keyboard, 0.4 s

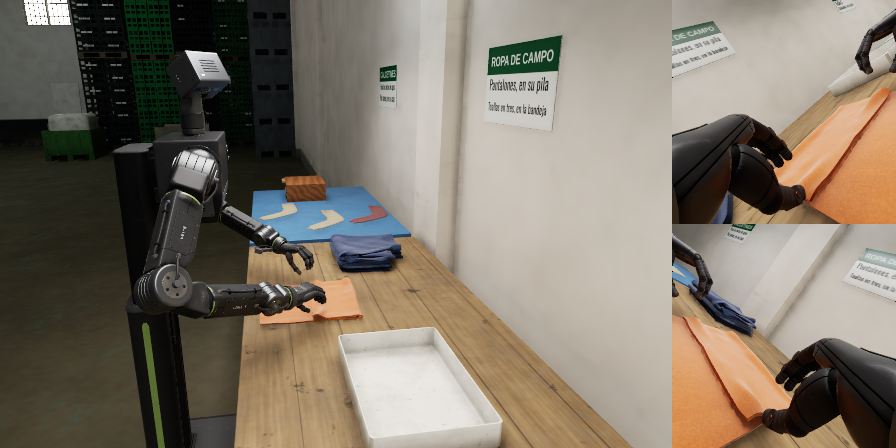R -79 608 1268, 32 81 48, 61 -57 55, 29, tips 13 19 105, 18 60 105, 4 60 105, -10 60 102, -23 62 92. L -123 608 1550, 45 82 -36, -75 57 33, 29, tips 13 -19 104, 17 -60 105, 3 -60 105, -10 -60 102, -23 -62 92. Base. Camera 1470, 0 28 96, 100 1 0

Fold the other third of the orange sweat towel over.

R> a5 r2 s1 L> a5 r2 s1 B -85 0 -0.1
